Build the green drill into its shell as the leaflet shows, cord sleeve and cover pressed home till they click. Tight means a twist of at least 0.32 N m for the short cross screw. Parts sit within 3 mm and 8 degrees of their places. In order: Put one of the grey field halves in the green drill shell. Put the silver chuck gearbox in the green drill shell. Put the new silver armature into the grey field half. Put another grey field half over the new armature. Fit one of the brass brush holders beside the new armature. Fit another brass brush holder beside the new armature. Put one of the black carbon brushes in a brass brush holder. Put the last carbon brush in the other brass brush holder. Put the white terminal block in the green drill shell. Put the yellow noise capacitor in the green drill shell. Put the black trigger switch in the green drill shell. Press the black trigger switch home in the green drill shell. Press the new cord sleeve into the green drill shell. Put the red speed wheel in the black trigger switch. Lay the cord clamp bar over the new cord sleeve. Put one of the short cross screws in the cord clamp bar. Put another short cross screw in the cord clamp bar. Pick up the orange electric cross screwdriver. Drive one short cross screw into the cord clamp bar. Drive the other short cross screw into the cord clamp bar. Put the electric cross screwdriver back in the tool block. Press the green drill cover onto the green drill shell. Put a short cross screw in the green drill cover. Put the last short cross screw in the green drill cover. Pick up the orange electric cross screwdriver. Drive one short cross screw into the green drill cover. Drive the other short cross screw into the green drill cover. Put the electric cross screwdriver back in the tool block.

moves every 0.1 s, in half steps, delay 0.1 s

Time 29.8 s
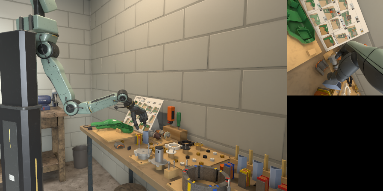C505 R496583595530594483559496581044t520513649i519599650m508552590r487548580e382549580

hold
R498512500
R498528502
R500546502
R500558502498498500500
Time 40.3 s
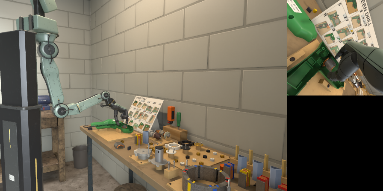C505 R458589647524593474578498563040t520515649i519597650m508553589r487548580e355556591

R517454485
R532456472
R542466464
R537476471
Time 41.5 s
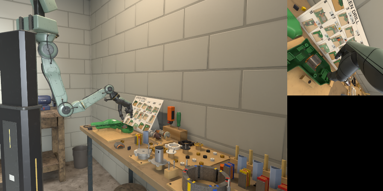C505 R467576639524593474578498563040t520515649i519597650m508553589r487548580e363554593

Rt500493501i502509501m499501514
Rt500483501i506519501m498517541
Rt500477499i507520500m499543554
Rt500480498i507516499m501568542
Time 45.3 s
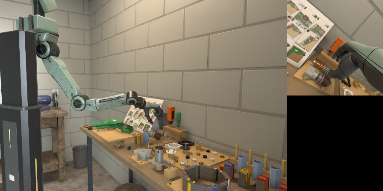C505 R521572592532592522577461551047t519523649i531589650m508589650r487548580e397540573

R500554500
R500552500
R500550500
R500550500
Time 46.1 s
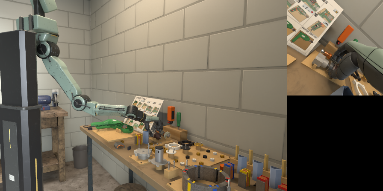C505 R521594593532592522577461551047t519523649i531589650m508589650r487548580e398540573

R498512500
hold
R500500500
hold
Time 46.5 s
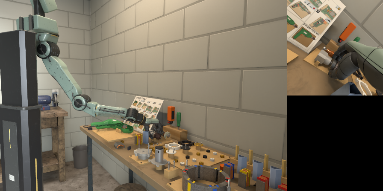C505 R521598593532592522577461551047t519523649i531589650m508589650r487548580e399539573

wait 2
Rt500504500i500495500m500497500
Rt500506500i500494500m500495500
Ri500493500
Rt500500499i500497500m500495500
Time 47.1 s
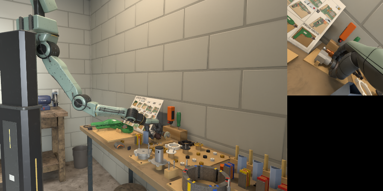C505 R521598593532592522577461551041t519526649i531585650m508586650r487548580e399539573

Rt501511497i499493498m500495498r500500499
Rt502523494i499488496m499491496r500500496
Rt503534490i498484495m499487495
Rt503532491r500500496
Rr500500497
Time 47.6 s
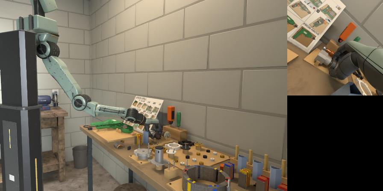C505 R521598593532592522577461551037t519528648i531583650m508584649r487549576e399539573

Rr500500497
Rr500501497
hold
Rr500501497
R498492500
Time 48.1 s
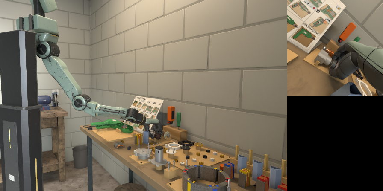C505 R521598593532592522577461551036t519528648i530583650m508584649r487549572e399539573

R498478500r500501497
R491464506
R472460515
R448462526r500501499
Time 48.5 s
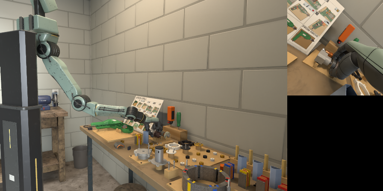C505 R520594593532592522577461551036t519528648i530583650m508584649r487551568e397541573

R429468536
R418476542
R415478544
R415478544
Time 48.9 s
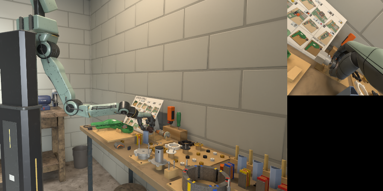C505 R506588600532592521577461551036t519528648i530583650m508584649r487551567e381549577

R413478545
R415480544
R426480540
R445490529
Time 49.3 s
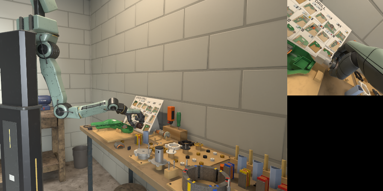C505 R487583610533592521577461551036t519528648i530583650m508584649r487551567e363555581

R468506516
R488512508
R497506504
hold
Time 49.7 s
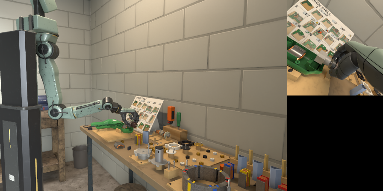C505 R479584614532592521577461551036t519528648i530583650m508584649r487551567e355556581

hold
R500496498502500500500
hold
R500498500
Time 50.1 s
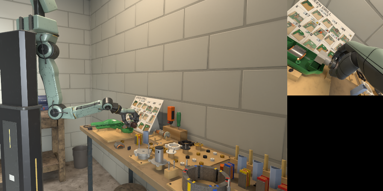C505 R479584614532592522577461551036t519528648i530583650m508584649r487551567e355556581

hold
hold
R498496500
hold
R498500500500500502500
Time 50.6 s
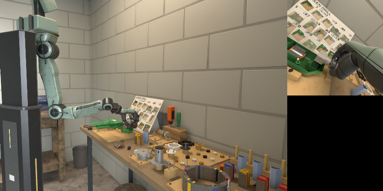C505 R479584614532592522577461551036t519528648i530583650m508584649r487551567e355556581

R500508498501500506500
R500512498501500506500
R500512500499500504500
R498510500
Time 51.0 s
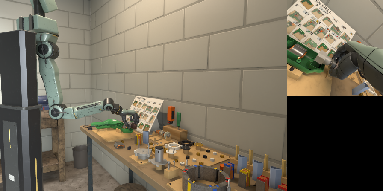C505 R479586614529593522578464551036t519528648i530583650m508584649r487551567e356556581

R498508500
R498504500
R500500500
hold
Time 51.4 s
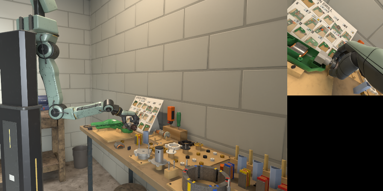C505 R479588614529593522578464551036t519528648i530583650m508584649r487551567e356556581

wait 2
R498502500
R498508500
R498514500
R500516500
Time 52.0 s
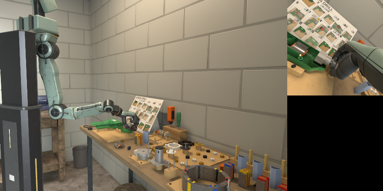C505 R479590614529593522578464551036t519528648i530583650m508584649r487551567e356556581

R500514500
R500510500
R498504500
hold
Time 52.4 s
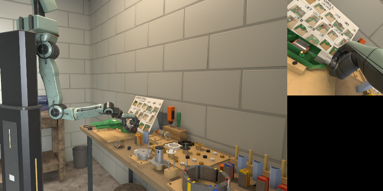C505 R479593614529593522578464551036t519528648i530583650m508584649r487551567e356556581

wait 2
R500500500t501516496i499492498m500494498
Rt500501500i500499500m500499500
Rt500499500i500501500m500501500
hold
Rt500500499i500501500m500501500
Ri500501500m500501500
Rt500496500i500505500m500505500r500500501
Rt500493500i500506500m500507500r500498506
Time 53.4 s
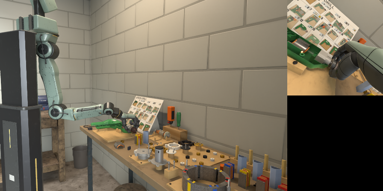C505 R479593614529593522578464551041t519525648i530585650m508586649r487551567e356556581

Rt500495501i500505500r500499506
Rt500498500m500502500r500499506
Rr500499506
Rt501501500i500501500m500499501r500499505
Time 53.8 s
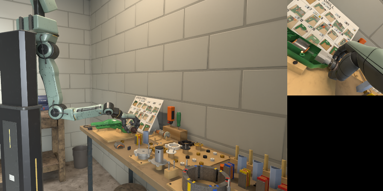C505 R479593614529593522578464551053t519519649i530591650m508592649r487550574e356556581

Rr500499504
hold
hold
R500486500
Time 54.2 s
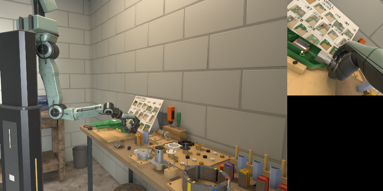C505 R479593614529593522578464551052t520520649i530592650m508591650r487549579e356556581

R500466500
R502440498
R509422498t500502500i500498500m500498500
R532432492496500501500t499500500i500499500m500499500
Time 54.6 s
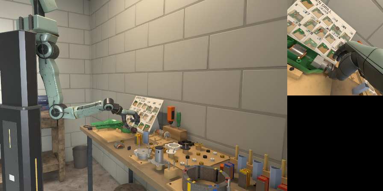C505 R480584614529593522578464551052t520520649i530592650m508591650r487548579e357556581

R560456486491500504500t500508499i500496500m500496499r500500499
R584480481487500503500t500501500i500499500m500498500r500500501
R595498477485500503500m500499500
R597504475485500503500t501511499i500494499m500494499r500500499
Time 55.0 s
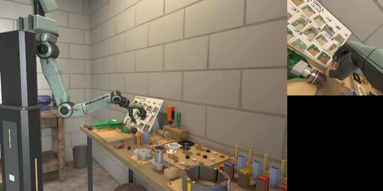C505 R494576610527595515579470553045t520524648i530589650m508588650r487548580e372553581

R597502475485500503500t500501500i500499500m500499500r500500499
R599504476485502501500t500505500i500497500m500497500
R599504476485502501500t499495501i500502501m500503501r500500501
R593504476485502501500
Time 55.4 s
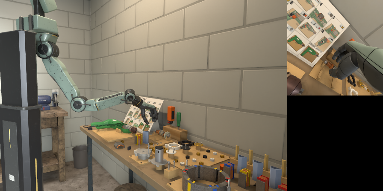C505 R516577604524597504580478556038t520528648i530586650m508585650r487548579e393543581

R586504479485502501500
R564504485488502500500
R541502488492500498500
R519502496496500499500
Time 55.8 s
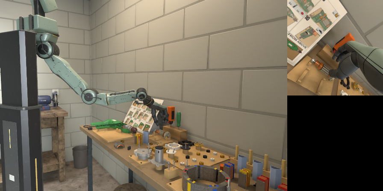C505 R532578600522597495581485557043t519525649i530587650m508588650r487549580e411530581

R506500499
R500500500
hold
hold
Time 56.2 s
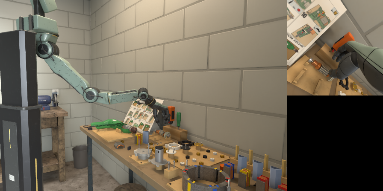C505 R534577600522597494581485557043t519525649i530587650m508588650r487549580e414528581

hold
hold
R500512500
R500528500
R500546502502502500500
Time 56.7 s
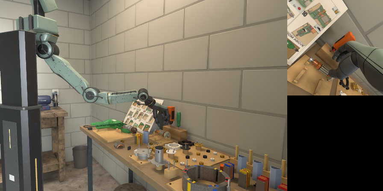C505 R534580599522597494581485557043t519525649i530587650m508588650r487549580e414528581

R502560502502502498500
R500558500
R500544500
R500530500
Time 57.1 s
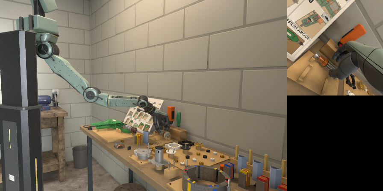C505 R534592600523597495581484556043t519525649i530587650m508588650r487549580e414527581

R498520500
R498510500
R500502500
hold
